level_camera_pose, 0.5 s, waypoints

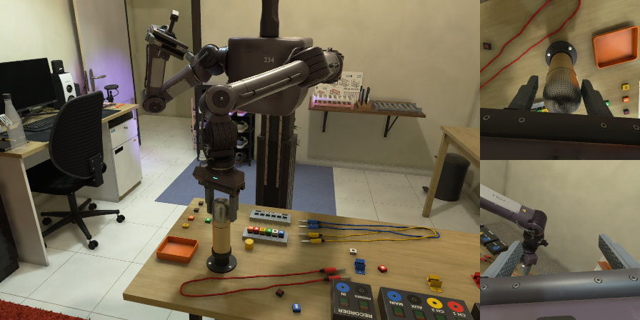R -192 65 980, 30 9 -95, -85 -43 -31, 110. L -41 443 726, 0 100 0, -83 0 56, 62. Base. Camera 607, 1 38 93, 100 -1 0
R452516495530509405415457469110 L490611432500600500417500556062 B500500500

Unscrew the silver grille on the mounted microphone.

L490611432500600501504499600062
